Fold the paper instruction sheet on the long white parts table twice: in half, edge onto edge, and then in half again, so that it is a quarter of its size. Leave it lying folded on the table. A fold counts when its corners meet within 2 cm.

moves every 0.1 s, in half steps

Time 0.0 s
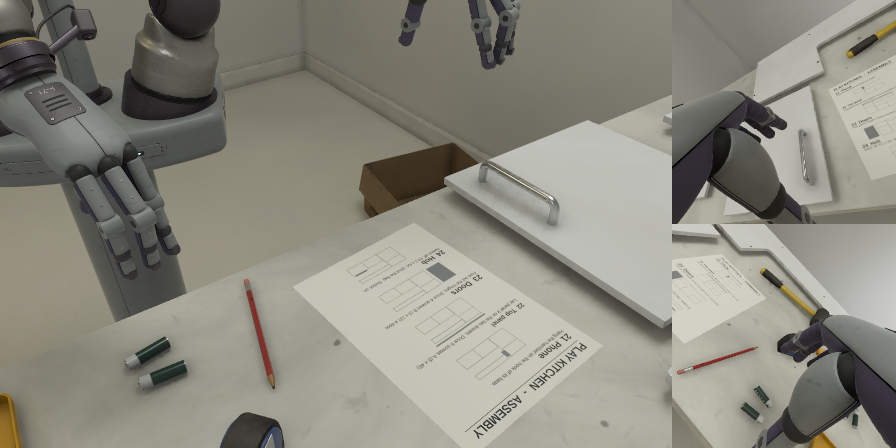C537 R446580364501600500577499436106t516488636i528615637m505616638r482616634 L533562429499600500424499564106t517512636i528385637m505384638r482384634

hold
Lm500501500
Lm500519500r501510502
Lm500542495r504541499
Lm500564476r506569479
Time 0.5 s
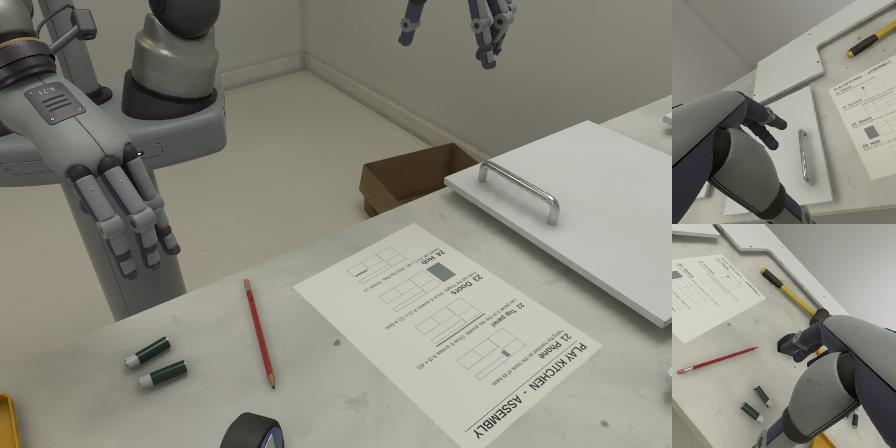C537 R446580364501600500577499436106t516488636i528615637m506616638r482616634 L533562429499600500424499564095t517512636i528385637m505417636r485413635

Li500501500m500558461r505567459
Lm500534468r503539464
Lr501514480
Lm500503495r500505490
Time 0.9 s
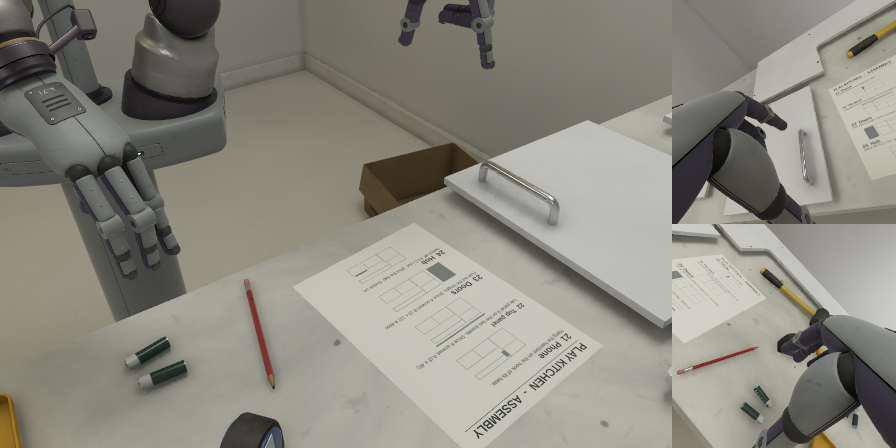C537 R446580364501600500577499436106t516488636i528615637m506616638r482616634 L533562429499600500424499564071t517512636i528386637m505463600r489467596

Lr500503492
Rt508504502i500504499m500501500 Lr500502494
Rt541529501i502517492m500512499r500505499
Rt563562485i503527485m500527494r498516494
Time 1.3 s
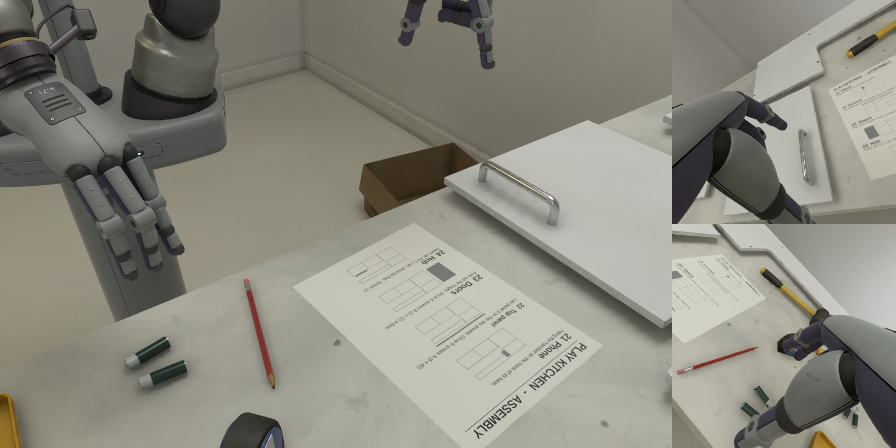C537 R446579364501600500577499436104t545504638i530626633m505624637r482619633 L533562429499600500424499564071t517512636i528386637m506464599r489469589

Rt553589463i504537472m500541482r497526488
Rt509593449i503525478m500538477r496535477
Rt483564462m500520486r497526480
Rt479532481i500504495m500509492r499514488
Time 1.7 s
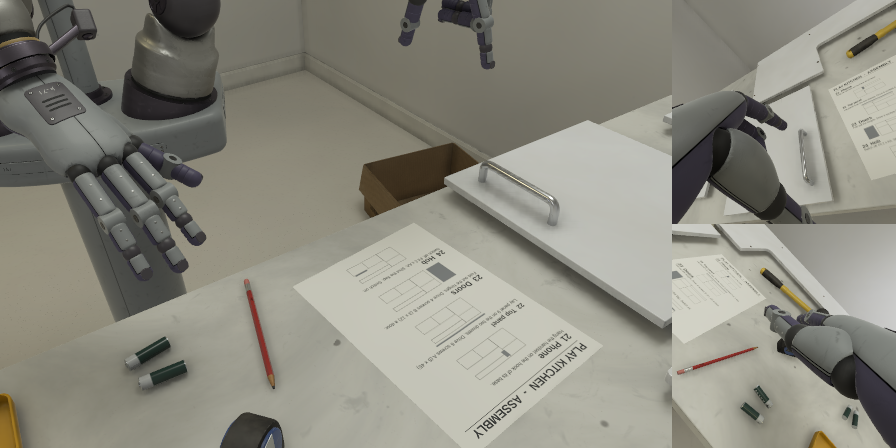C537 R446579364501600500577499436038t572606586i533656608m505665616r478656610 L533562429499600500424499564071t517512636i528386637m505464599r489469589

Rt486512492i500503497m500505495r499506494
Rt492505498m500505495r500503497 Li500501500
R506510499498492498500 L494508499502504500500t500499500i500504501
R518526501497480493500t498501500 L484518497504510501500t500493502i499510502m500501498r500500498
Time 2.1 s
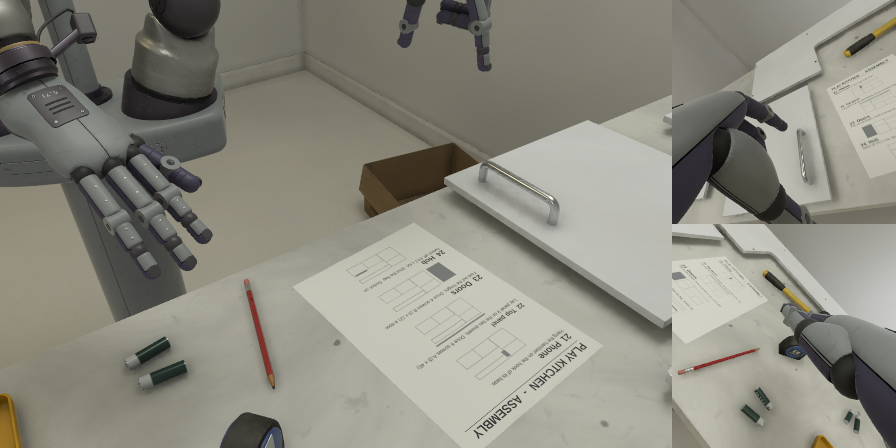C537 R447581364502600499579498439034t562614582i533659606m505670611r478660607 L532563429499600501425499566068t517511636i528389638m506464599r489469589

R526540501498470489500t499501499 L477528494506514501500t500498501i500505501m500500499r500500499
R533546500498464487500 L471536495506514503500t500494501i500503500
R539550497501462486500 L471540495499514508500t500495500i500502499m500499501r500500501
R543554496501462484500 L474540497490512512500t500494500i500503499
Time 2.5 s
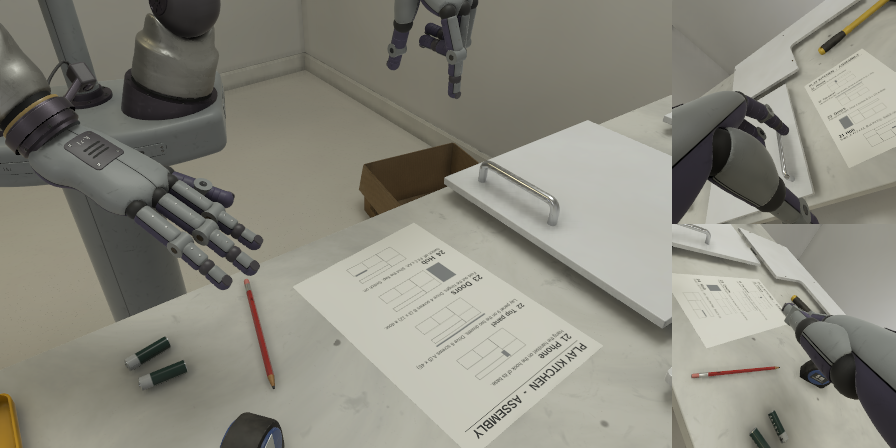C537 R454590364510600499591491460034t561614582i533659606m506670611r478660606 L527570428497600503432495573060t517505638i527394638m505464598r489469588

R548558495501460484500 L474542499481512517500t500493499i500504500
R552560491501458482500 L473546501474516518500t500496500i500504501
R553562489499458484500 L474548499475518516500t500489501i499516501m500501497r500501497
R551562489497460485500 L472550497479522512500t500498500i500502500m500501500r500500499
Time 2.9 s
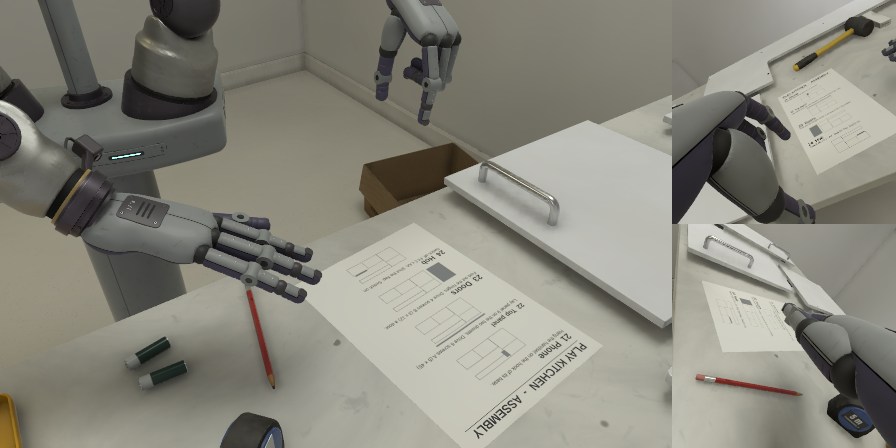C537 R466605363521598504598479493033t561615582i533659606m506670611r478660606 L520581427483598486443501582043t517495638i526406639m506464597r489470587

R551560489492464486500 L468554496482526509500t500499499i500501499m500500501r500500501
R549558487490468488500 L464558495485530505500t500500499i500500499
R543552490489474492500 L466560496485530503500t500497500r500500501
R532548492491480494500 L464560495485530503500t500495500i500505500
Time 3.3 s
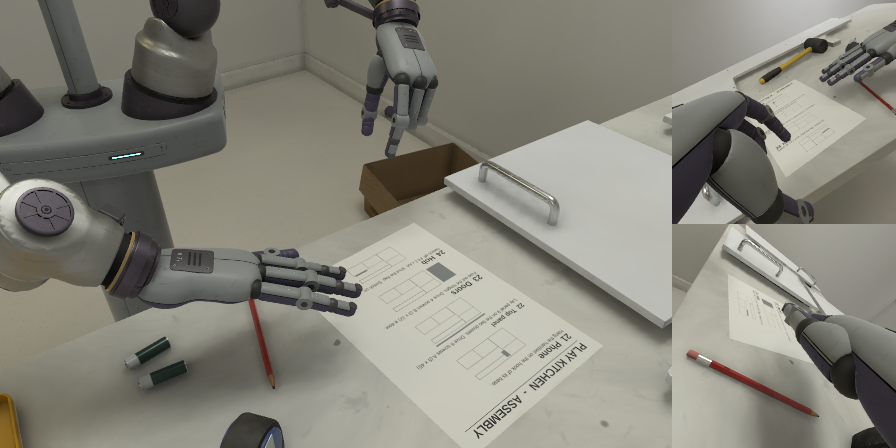C537 R476617361526596503595473517033t561615582i533659606m506670611r478660606 L512593426475595479462510592042t517494637i526406638m505464599r489470588

R521542496493486495500 L466556496484528501500i500505500
R511540498 L468554496484526501500t500496500i500505500
R504540499500500500500 L472548499486524499500t500496500i500505500
R500542500504502503500 L476542498486520499500t500496500i500504500
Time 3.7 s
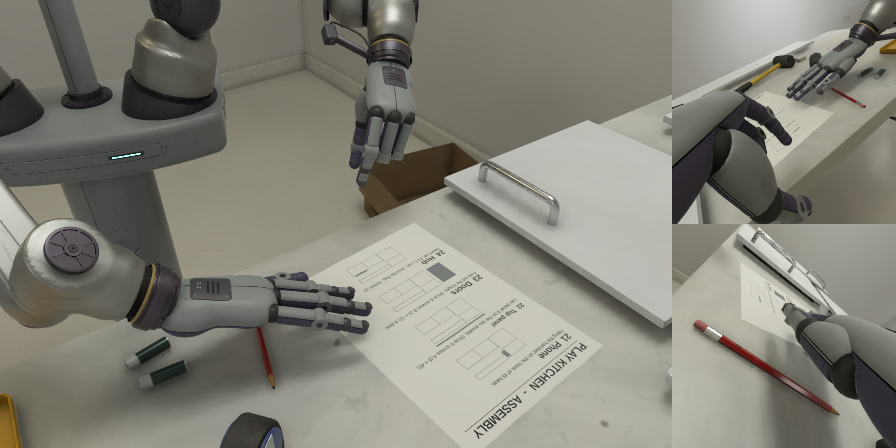C537 R478626361527596502594473522033t561615582i533659606m506670611r478660606 L505604425471592473480521596034t517489637i526412638m505464599r489470588

R498540502 L482530499490514500500i500505500
R500536502502502500500 L488520500494508499500t500496500
R500530502 L492512499496504499500i500502500
R500520500 Lt500496500
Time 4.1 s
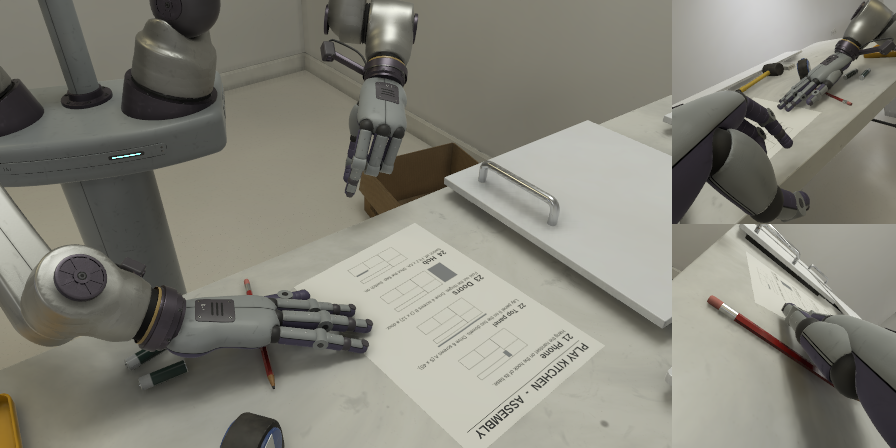C537 R478632361528596504594472521035t561615582i534660604m505672608r478661606 L503608424470591471486526595028t517485637i525416638m506464599r489470588

R500518502i500499501 Lt500495499i500506499m500500499r500500499
Rm500497504 Lt500490499i499512498m500502495r500501495
Ri500497503m500496505 Lt500499500i500499500m500500499r500499500
Ri500496504m500495506r500498502 Lm500499501r500499502
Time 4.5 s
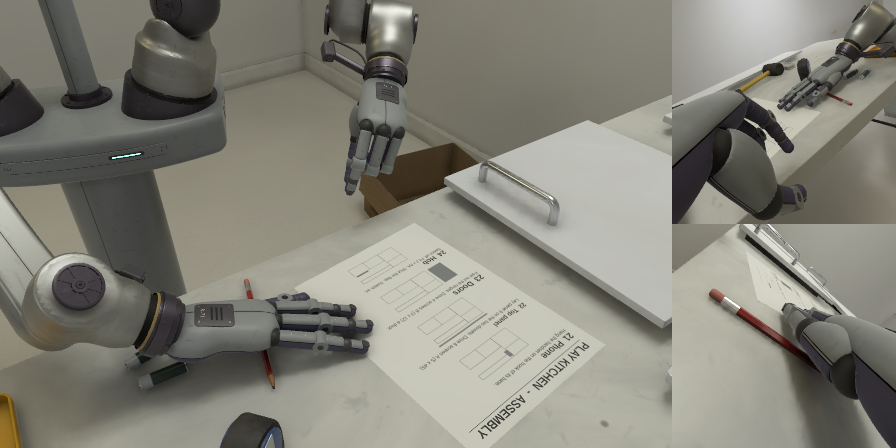C537 R479633361530595504593470521036t561615582i534661602m506673607r478662604 L503608424470591471486526595020t517479636i525421637m506464596r489470587

Rm500496505 Lm500499503
Ri499496505m500494507 Lr500500501
Ri499496506m500493508r500498503
Ri499495506 Li500499500
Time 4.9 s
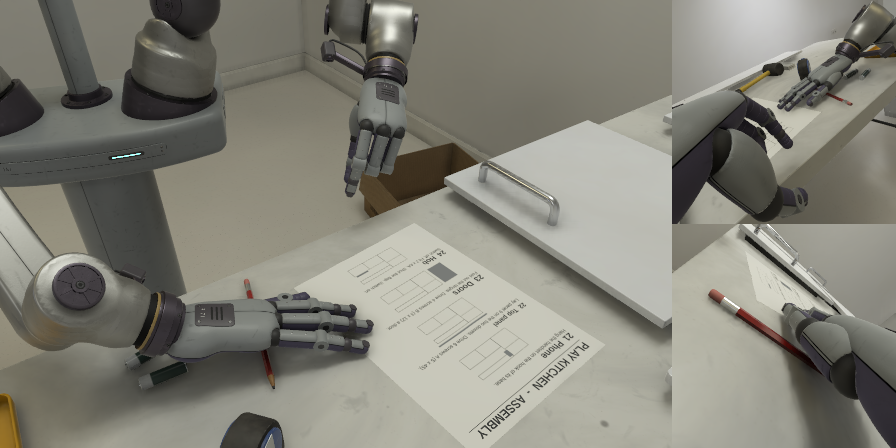C537 R479633361530595504593470521035t561615582i534660603m505672608r478661605 L503608424470591471486526595025t517481637i525417638m506464599r489469588

Ri499495506m500493509r500498503
Ri499495506m500493509r500498502
Rm500492509
Ri499495506m500493507
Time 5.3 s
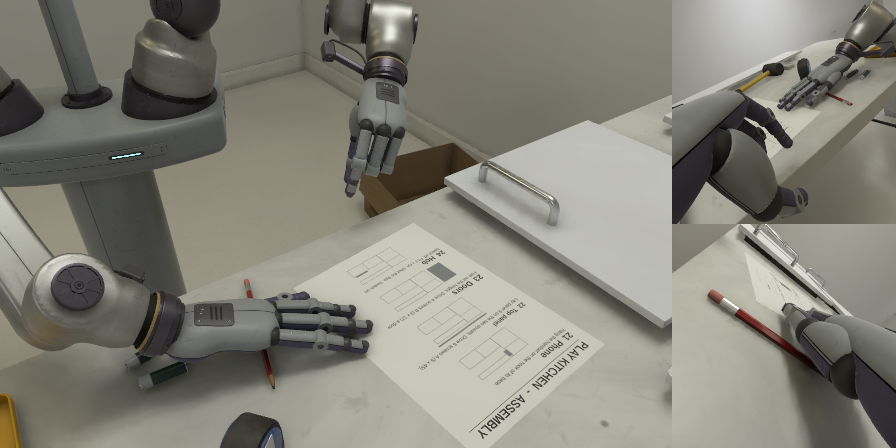C537 R479633361530595504593470521035t561615582i534660604m506672609r478660606 L503608424470591471486526595025t517481637i525416638m505464599r489469588

Ri499495506m500493508
Rm500492509
Ri499494507
Rm500491510
R494510509501502508500
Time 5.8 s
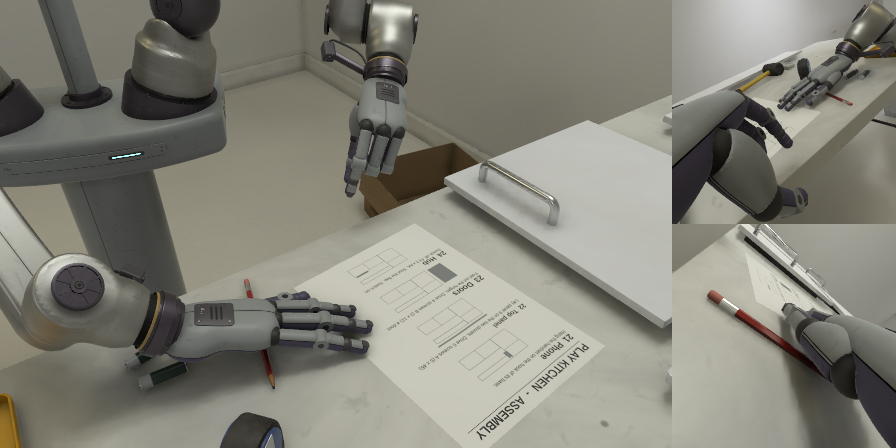C537 R479633361530595504593470521034t561615582i534659605m505671609r478660606 L503608424470591471486526595025t517481637i525416638m506464599r489469588

R490508522501506508500m500491510r500499501
R485506538501510508500m500491510
R480508553499512508500r500500499
R476510561498514510500r500501499
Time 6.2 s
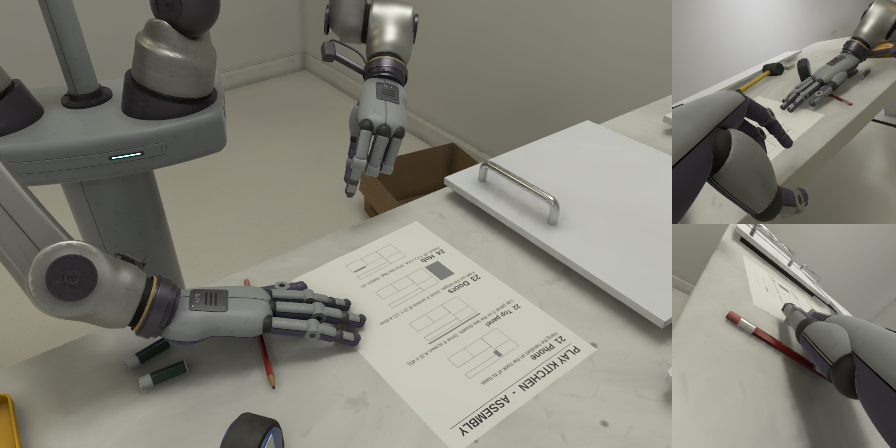C537 R477632366531595503594469513032t561615582i533657607m505669612r478659607 L503608424470591471486526595025t517481637i525416638m505464599r489469588

R473512568498514510500
R470512572500516510500i500497503
R472512576500516510500i500498503
R473514578500516510500i500498502m500494507
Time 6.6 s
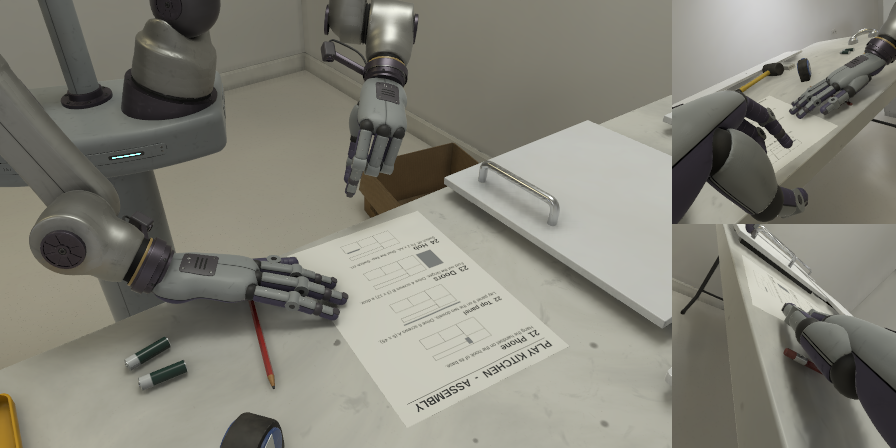C537 R472632380531595499595469501032t561615582i533657607m506669612r478660606 L503608424470591471486526595025t517481637i525416638m505464599r489469588

R476512577500516512500i500498502
R476512573500516512500i500498501
R479512567500516510500i500499501
R480512563500514510500i500498502m500493507
